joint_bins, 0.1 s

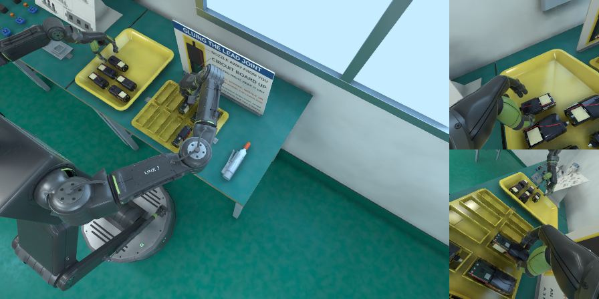R joints 74 31 -76 61 109 -72 -70, 566 -141 867, 1 0 -100, -3 100 0, 27, tips 15 25 124, 24 67 125, 6 67 125, -10 43 56, -22 42 51. L joints 44 59 -47 95 69 -52 31, 545 287 863, -2 -35 -94, -100 3 1, 49, tips 15 -15 125, 24 -79 125, 7 -79 125, -10 -40 66, -21 -40 59. Torso joints 394. Base. Camera 145 -580 1797, 30 20 -93, 55 -84 0

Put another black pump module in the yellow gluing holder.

126 128 130 126 130 129 126 32 128 128 128 128 128 128 128 128 128 128 128 128 128 128 128 126 126 127 125 127 131 124 130 128 128 128 128 128 128 128 128 128 128 128 128 128 128 128 128 128 128 128
